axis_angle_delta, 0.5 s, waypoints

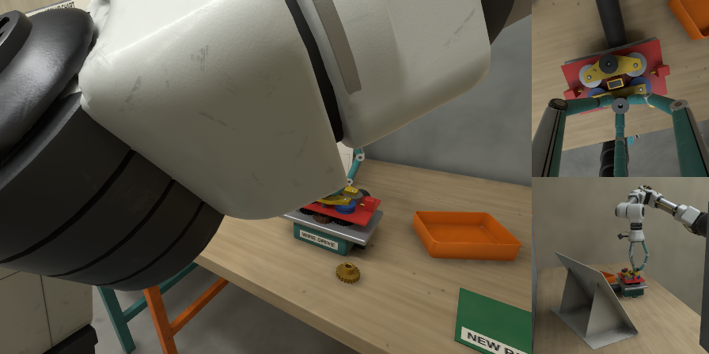R 451 -167 948, 0 0 -100, -72 -69 0, 22, tips 0 -17 199, 15 9 199, -15 8 199. Base. Camera -4 -348 1205, 74 52 -42, 55 -83 -5

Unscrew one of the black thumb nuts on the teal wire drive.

position: 0.0 0.0 0.1; rotation: 0.00 0.00 1.00 72.3; gripper: 0.7; thumb: 0.0 1.4 -0.4; index: -1.4 -1.0 -0.6; middle: 1.8 -1.0 -0.7
